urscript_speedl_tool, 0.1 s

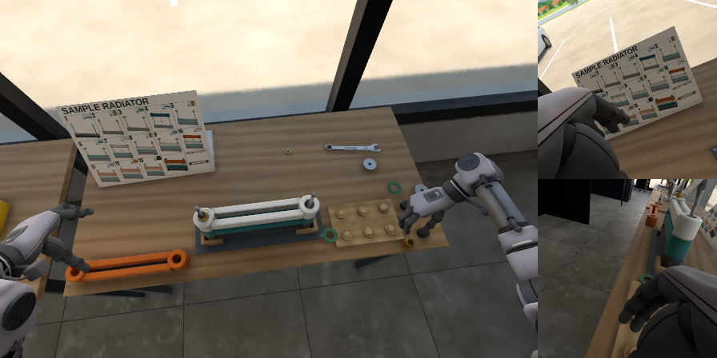R 441 768 207, 0 92 -40, -100 -1 -2, 40, tips 15 19 124, 23 75 126, 5 74 125, -11 40 66, -27 37 60. L -382 538 123, 19 98 6, 30 0 -95, 96, tips 15 12 123, 26 -105 124, 5 -106 125, -16 -106 122, -40 -102 103. Base. Head -17 64. Camera 874, 0 90 44, 100 0 0

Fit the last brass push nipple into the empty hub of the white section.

speedl(in_tool([0.033, -0.105, 0.068, 0.12, 0.04, -0.26]), a=5) # right
rq_move(146) # right
set_thumb([0.000, 0.000, 0.000]) # right
set_index([0.000, 0.000, 0.000]) # right
set_middle([0.000, 0.000, 0.000]) # right
set_ring([0.000, 0.000, 0.000]) # right
set_little([0.000, 0.000, 0.000]) # right
speedl(in_tool([0.000, 0.000, 0.000, 0.00, 0.00, 0.00]), a=5) # left
rq_move(0) # left
set_thumb([0.000, 0.000, 0.000]) # left
set_index([0.000, 0.000, 0.000]) # left
set_middle([0.000, 0.000, 0.000]) # left
set_ring([0.000, 0.000, 0.000]) # left
set_little([0.000, 0.000, 0.000]) # left
set_base([0.000, 0.000, 0.00])
set_head([0.00, 0.00])
